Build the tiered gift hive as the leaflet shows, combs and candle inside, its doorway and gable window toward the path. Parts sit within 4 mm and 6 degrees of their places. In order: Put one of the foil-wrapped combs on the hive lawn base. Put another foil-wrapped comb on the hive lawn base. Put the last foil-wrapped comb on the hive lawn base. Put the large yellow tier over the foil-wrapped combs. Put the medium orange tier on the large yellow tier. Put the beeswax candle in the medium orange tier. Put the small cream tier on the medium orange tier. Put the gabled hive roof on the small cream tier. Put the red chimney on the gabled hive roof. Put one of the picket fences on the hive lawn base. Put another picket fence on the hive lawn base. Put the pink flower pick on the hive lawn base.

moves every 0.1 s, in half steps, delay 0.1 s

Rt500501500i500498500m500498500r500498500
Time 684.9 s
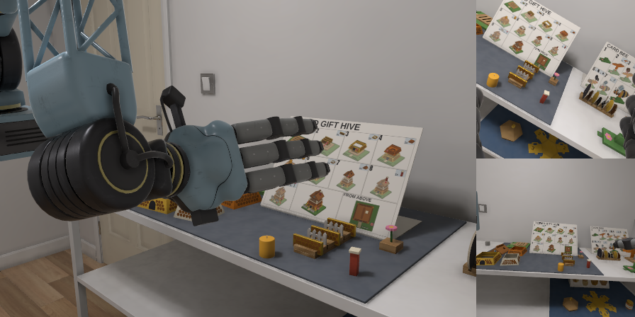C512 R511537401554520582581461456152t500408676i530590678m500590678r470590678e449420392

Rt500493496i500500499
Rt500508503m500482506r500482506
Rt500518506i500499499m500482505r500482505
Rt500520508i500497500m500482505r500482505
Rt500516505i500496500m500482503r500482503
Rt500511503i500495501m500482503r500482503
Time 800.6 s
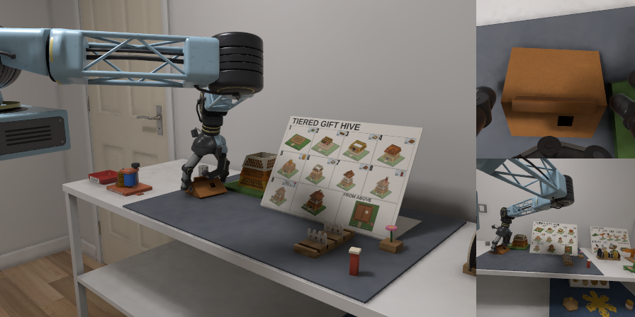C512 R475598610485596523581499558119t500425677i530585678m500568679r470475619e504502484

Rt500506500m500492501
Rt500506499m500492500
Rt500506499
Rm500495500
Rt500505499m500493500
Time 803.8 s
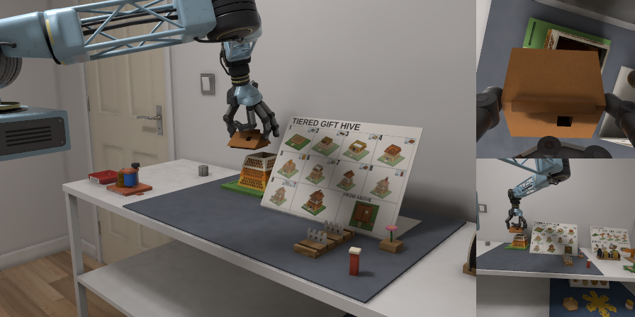C512 R516560621516597520581499442103t500433677i530585678m500560679r470475619e500473494

R549520514501524498500
R529528509
R512522503501502498500
hold
hold
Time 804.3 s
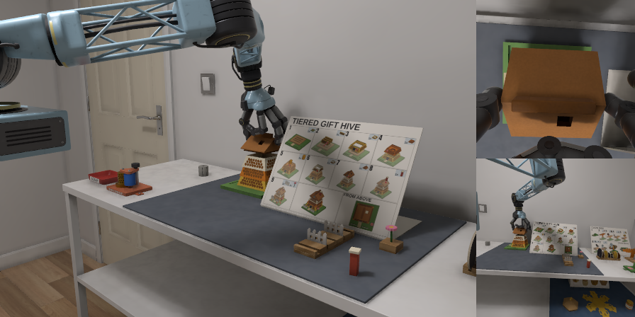C512 R525565623519596518572499431103t500434677i530585678m500560679r470475619e499476498

hold
R499510497500502500500
R499520497501502498500e503512499
R499522497e503516497
R498518499
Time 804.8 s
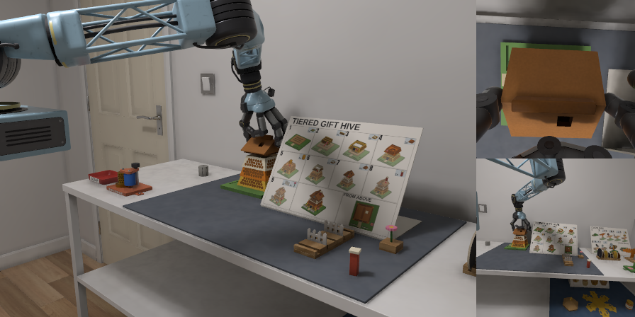C512 R525567623520596518572498430103t500433677i530585678m500560679r470475619e499478498

R498512499
R499508502
R500506500
R500504500
hold
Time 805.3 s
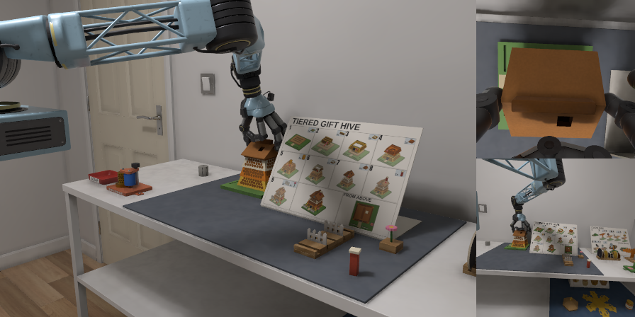C512 R525570623520596518572498430103t500433677i530585678m500560679r470475619e500479498

hold
Rt500493499i500499500m500507500
Rt500489498i500498500m500508499
Rt500489498m500508499
Ri500498500m500508499
Rt500497500i500498500m500505500
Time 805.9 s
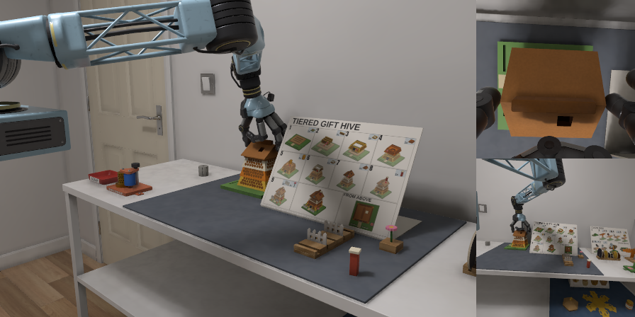C512 R525570623520596519572498430119t500424675i530583678m500567678r470475619e500479498

Ri500498500m500503500
Rt500500501i500498500
Rt500501501i500498500
Ri500497500
hold
Ri500497500
hold
R500498500i500497500
R500480500
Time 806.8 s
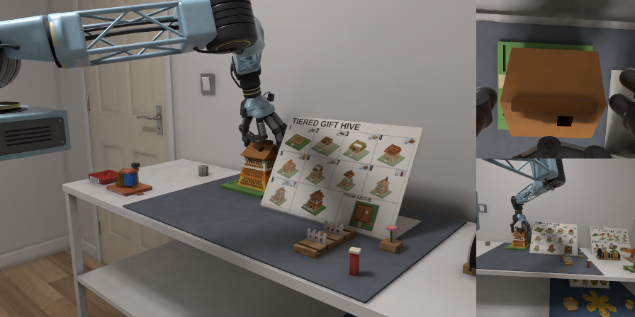C512 R525570623520596519572498430124t500423676i530576678m500571678r470475619e499479498

R500458500i500497500
R499426497
R500406496500502500500i500498500
R501392489500508500500i500498500e492444488
R502392481498514499500i500498500e491444487
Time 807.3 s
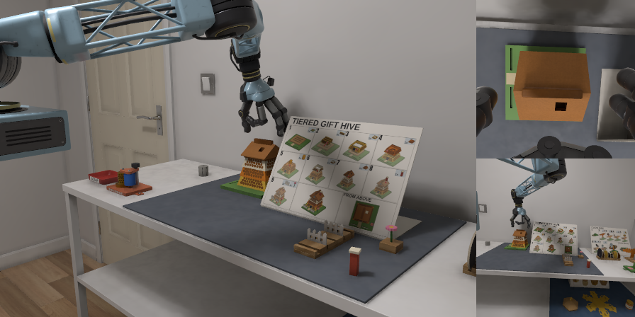C512 R525551622521596518570498429124t500423676i530573678m500571678r470475619e498468496

R504396467498518499500i500498500
R507402451500520500500
R509418427499524502500
R512438411497524501500
R515466399497524501500
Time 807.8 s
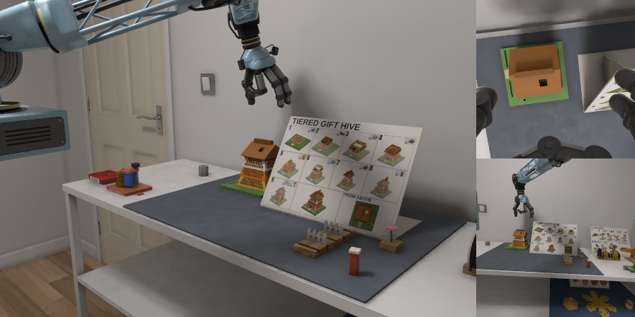C512 R527529607524596514555498417124t500423676i530571678m500571678r470475619e496453483

R516488393498524499500
R516510389500524500500e502484410
R515522390499524502500e501492412
R516532393497524501500e498496418
R518534394497526501500
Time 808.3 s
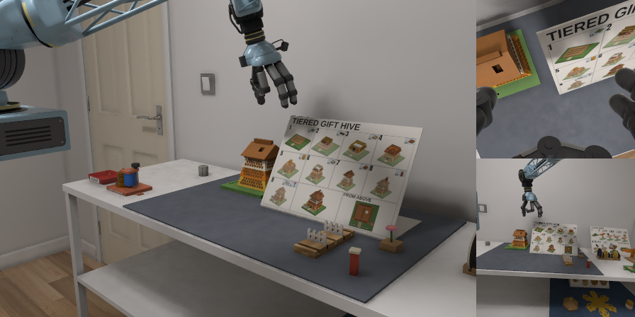C512 R530530583527596509539498408124t500423676i530571678m500571678r470475619e496448465

R517538396498526499500
R519538396498524499500
R521538397497524501500e491502428
R523538396499524502500e491506428
R523538396500524500500e489506429
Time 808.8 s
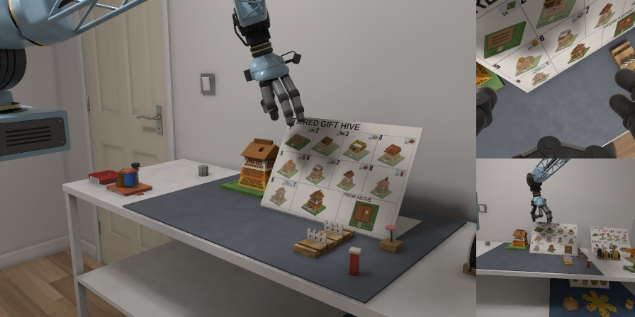C512 R535539556528596502517497402124t500423676i530571678m500571678r470475619e494447446

R523536396498524499500e486504434
R524536399498524499500
R528538401498524499500
R529538399497524501500
R529536399497524501500e485512442
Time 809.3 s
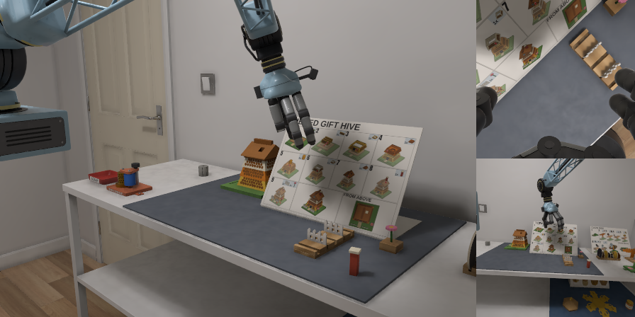C512 R542550527529596495494497400124t500423676i530571678m500571678r470475619e490448425

R531536400500524500500e484516440
R532536398500524500500e482514443
R532536398498524499500e481510450
R533536400498524499500e482514452
R534536401498524499500e483516455
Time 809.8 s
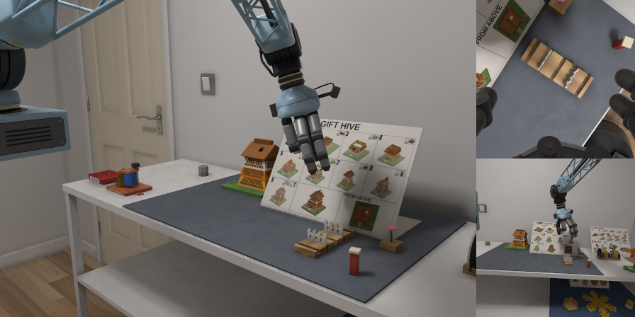C512 R550558503527596489475496403124t500423676i530571678m500571678r470475619e486451413

R533536399498526499500e483518455
R533534401498524499500e484518458
R534536401498522499500e484522458
R534542403498516499500
R532548407500512500500
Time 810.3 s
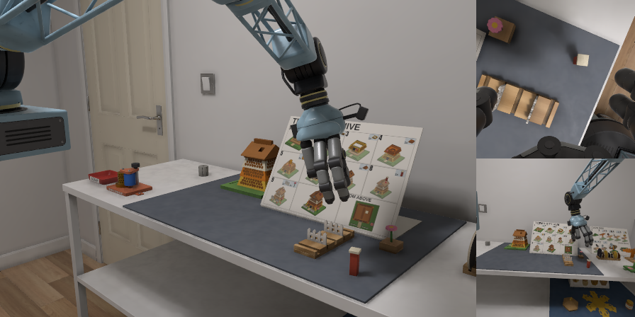C512 R559569475524596483455495411124t500423676i530571678m500571678r470475619e481458400

R524562423500508500500
R520574443
R512568470e504542486
R504550486e507536494
R499526497
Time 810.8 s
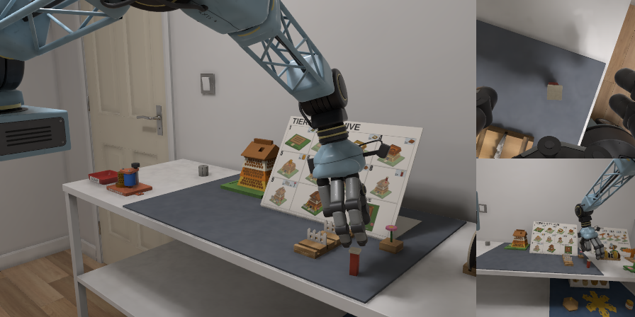C512 R563585462523596482452495413124t500423676i530571678m500571678r470475619e481467395

hold
hold
hold
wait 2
Rt500513502i500492501m500492501
hold
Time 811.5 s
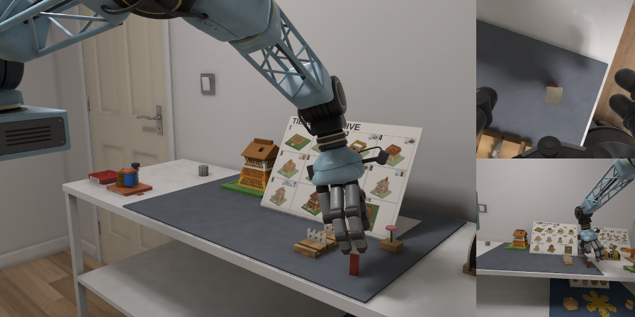C512 R563586462523596482452495413122t500425676i530570678m500570678r470475619e481468395

Rt500513502i500492501m500492501
Rt500513502i500492501m500492501
Rt500513501i500492501m500492501
Rt500513500i500492500m500492500
Rt500513500i500492500m500492500
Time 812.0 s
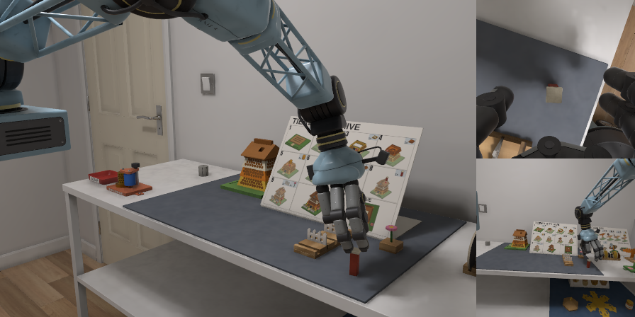C512 R563586462523596482452495413089t500445679i530557680m500557680r470475619e481468395

R500500500t500513499i500492500m500492500
Rt500513499i500492500m500492500
Rt500513499i500493500m500492500
Rt500511498i500495499m500492499
Rt500509498i500496499m500492499
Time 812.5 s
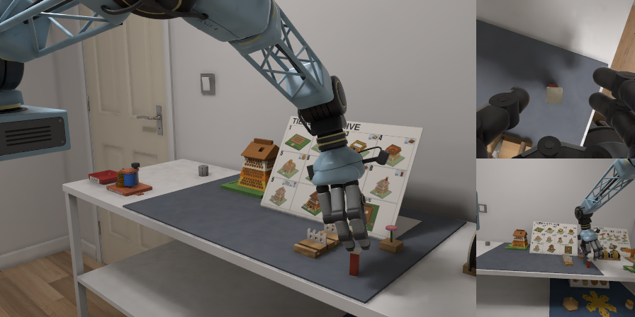C512 R563586462523596482452495413060t500462678i530547680m500546680r470475619e481468395

R500502500i500497499m500492499
R498516499t500503499i500497499m500493499
R497530501502502501500m500493499
R497536501m500494500
R500532500500502500500m500495500
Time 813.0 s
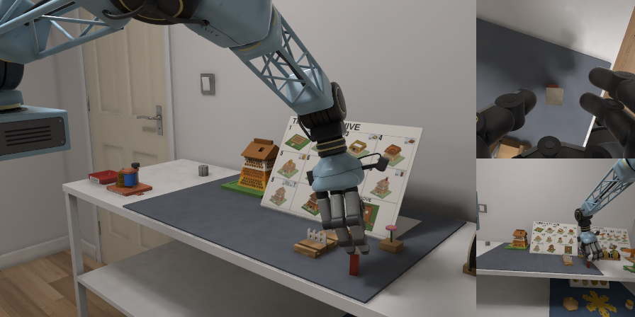C512 R563591462523596483451496413045t500467676i530543678m500535678r470475619e482471395

R498520499m500495500
hold
R500500500
hold
Rt500507500m500496500
Rm500497501
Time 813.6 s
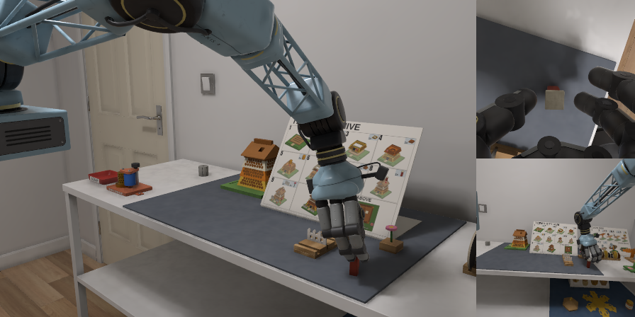C512 R563594462523596482451496413040t500467676i530543678m500531678r470475619e483473396

Rt500507500m500497501
Rt500506500m500497501
Rm500496500
Rm500495500
Rm500495500
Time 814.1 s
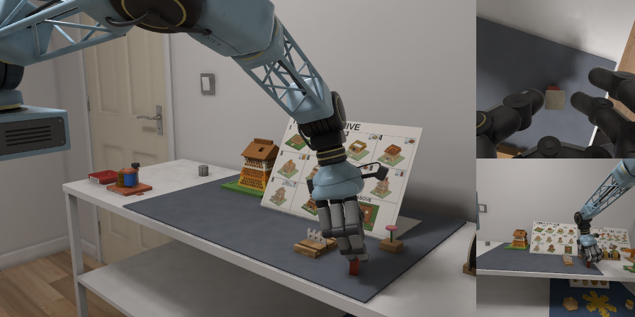C512 R563594462523596482451496413027t500476676i530543678m500526679r470475619e483473396

Rm500495499
Rm500494499
Rm500495499
hold
Rt500501500m500495499
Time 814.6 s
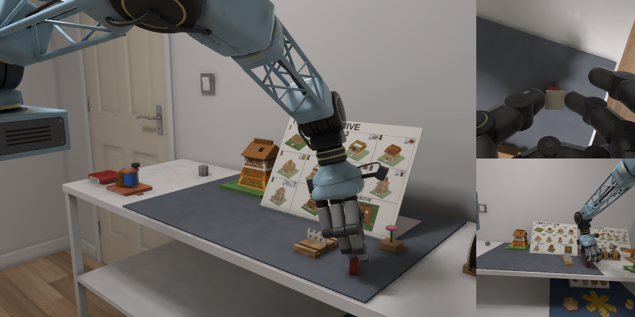C512 R563594462523596482451496413019t500477676i530543678m500519678r470475619e483473396

Rt500502500m500495499
R500496500m500495499
R499480502t500504499m500495499
R497456503e490478493
R492428512500496500500t500505498m500494498e485460493
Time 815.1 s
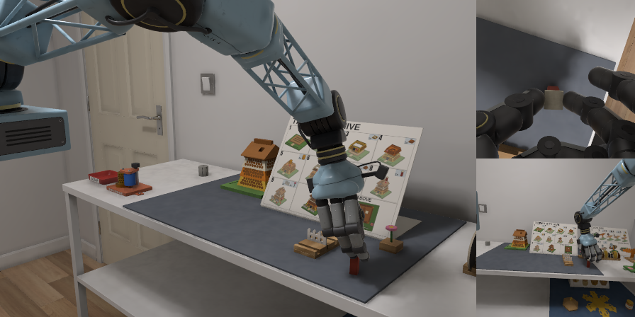C512 R563591462523596482451496413017t500476676i530543678m500517679r470475619e482470395

R485412524499490502500e483444499
R477410545497484501500e489440510
R465424567497480501500
R457446584497476503500
R450464594497474503500e514474537
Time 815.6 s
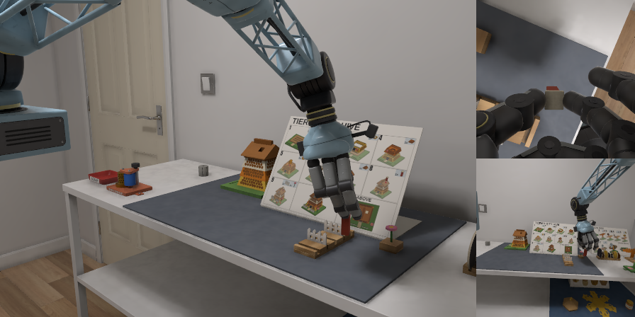C512 R557571473525595484462495408017t500477676i530543678m500517679r470475619e480457398

R450478600497472503500
R450484600497472503500
R450486600497474501500e524486553
R451488603497474501500e525490556
R452486604497472501500e526494558
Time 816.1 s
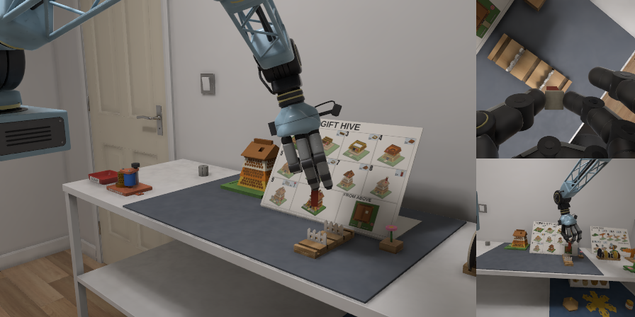C512 R544566498527595487485491402017t500477676i530543678m500517679r470475619e485453411

R454486604496472500500e527494565
R455486603496474500500e526496567
R455486603497474501500e525496571
R459484604497472501500e524498573
R460484605497472501500e522498576
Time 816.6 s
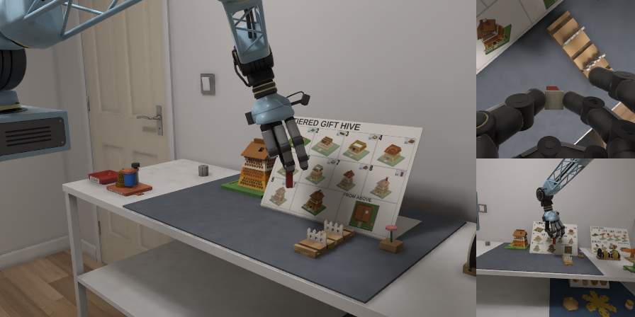C512 R533562525530595491509487401017t500477676i530543678m500517679r470475619e492451429

R463486609498474499500e521500580
R466486608498474499500e519502584
R468484608498472499500e517504583
R470484607496472498500e514504584
R474484609496474498500e511506586
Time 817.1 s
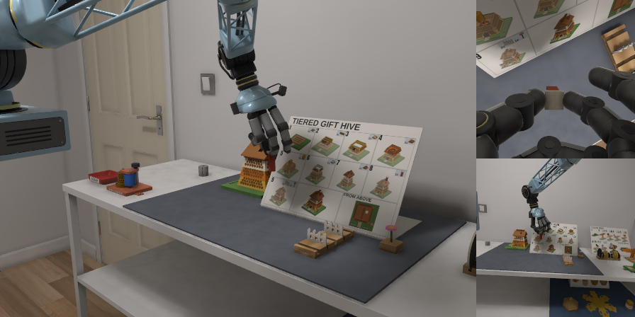C512 R524558552532595495532484407017t500477676i530543678m500517679r470475619e497452450

R478484611498474499500e508508587
R482482611498472499500e505508586
R489480610499472497500e503510585
R493482611499472497500e500512586
R497482611499474497500e497514587
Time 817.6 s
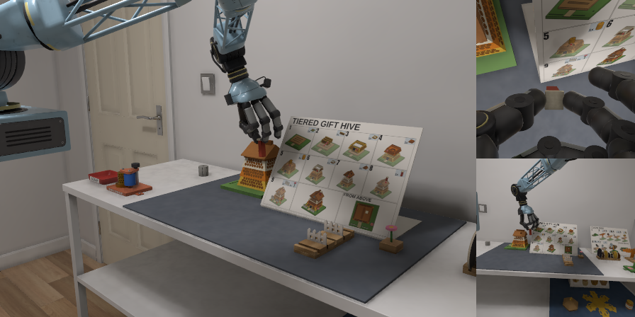C512 R520554581534594500553481417017t500477676i530543678m500517679r470475619e498454473

R501482613499474497500e496516586
R502482611499476497500e493520587
R501488608500480496500e489518587
R501496599502486496500e487522586
R502508573501492498500e490524564
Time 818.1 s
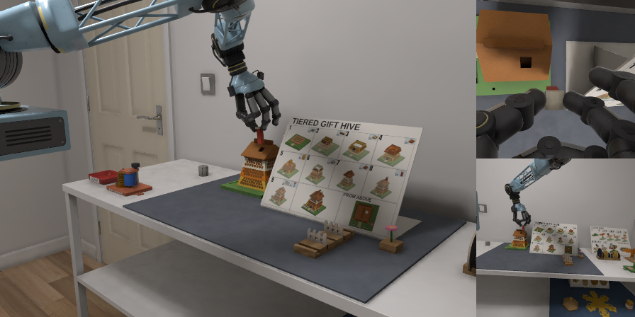C512 R520550609535594505568478430017t500477676i530543678m500517679r470475619e496459496

R501520540
R502518514
hold
hold
hold
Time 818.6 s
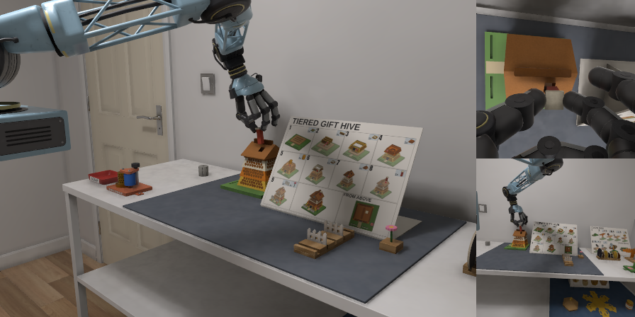C512 R521553618535594506570478432017t500477676i530543678m500517679r470475619e495462501

R501510498499502497500
R500518500498502495500
R497518501
R500512500
R501506498
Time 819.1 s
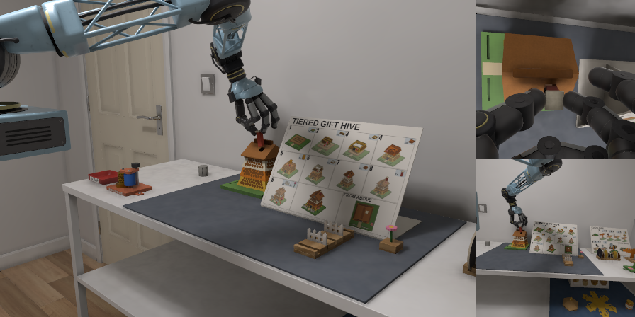C512 R520556618537593505569476431017t500477676i530543678m500517679r470475619e495463502

R500504500
R497502503
R497502501
R502504501504500502500
R507506499506500505500
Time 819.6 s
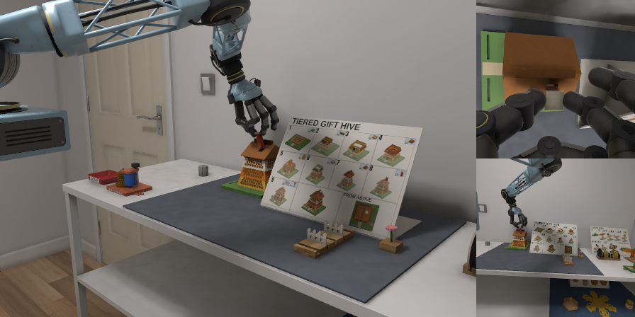C512 R520557618537593505569476431017t500477676i530543678m500517679r470475619e495463503

R511510494510500511500
R513512491513500515500
R509516491513500515500
R506518492510500511500
R502516496507500508500
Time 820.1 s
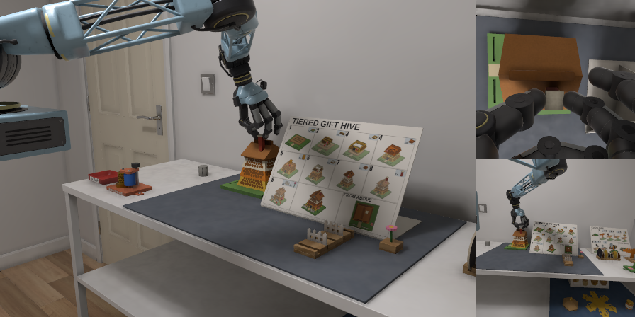C512 R522560616529595513570488430017t500477676i530543678m500517679r470475619e498467495

R501514498
R500510500
R500506500
R500502500
hold
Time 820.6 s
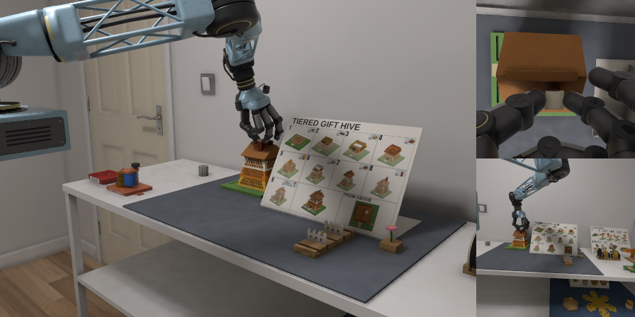C512 R523563616525595516571493429017t500477676i530543678m500517679r470475619e499470493

hold
hold
Rt500493500i500508500m500503499
hold
Ri500508500
Rt500493500i500508500m500504500
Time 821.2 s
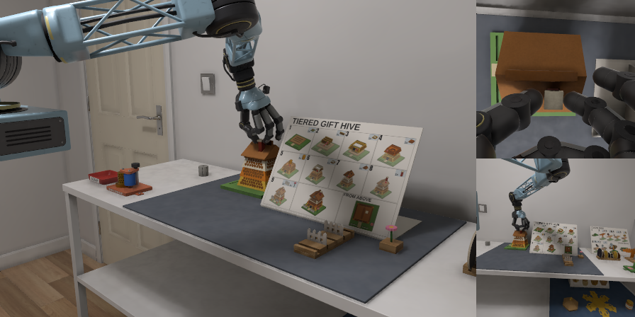C512 R523563616526595516571493429025t500472676i530550678m500520678r470475619e499470493

Rt500492500i500507500m500505500
Rt500491500
Rt500491500m500505500
Rt500491500m500505500
Rt500491500m500505500
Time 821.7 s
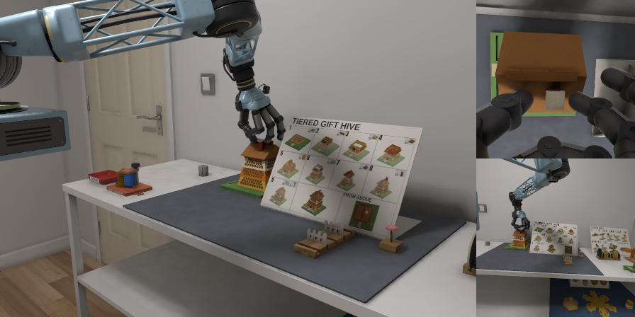C512 R523563616526595516571493429042t500461676i530556678m500526678r470475619e499470493

Rt500492500m500505501
Rt500495500m500506501
Rm500506500
R500496500m500505500
R498480499m500505500
